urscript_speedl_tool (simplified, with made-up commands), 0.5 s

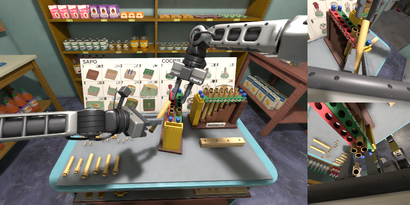R 93 293 389, -27 93 -25, 84 10 -53, 27. L 9 332 318, 77 44 47, 58 -16 -80, 16. Base. Head 0 39. Camera 552, 0 63 78, 100 0 0

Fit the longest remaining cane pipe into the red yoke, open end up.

right: speedl(in_tool([-0.047, -0.025, -0.023, 0.19, -0.69, -0.05]), a=5)
right: rq_move(192)
left: speedl(in_tool([0.001, 0.001, 0.000, 0.00, 0.00, 0.00]), a=5)
left: rq_move(230)
set_base([0.000, 0.000, 0.000])
set_head([0.00, 0.00])
